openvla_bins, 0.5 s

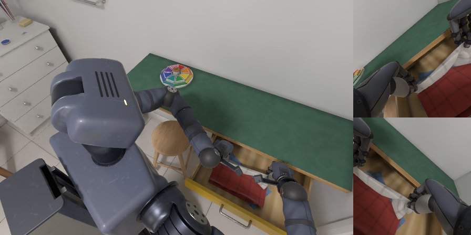R 387 244 817, 3 50 86, 36 -81 46, 0, tips 14 38 125, 21 52 126, 4 50 126, -13 47 122, -28 49 110. L 219 180 876, 16 56 82, -58 72 -38, 0, tips 15 -37 125, 22 -50 126, 4 -49 125, -13 -47 121, -28 -49 109. Base. Camera 1643, -5 -60 -80

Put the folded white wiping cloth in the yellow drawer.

120 149 131 131 131 129 0 128 128 128 128 128 128 128 128 128 128 128 128 128 128 128 120 147 131 131 130 128 0 128 128 128 128 128 128 128 128 128 128 128 128 128 128 128 128 128 128
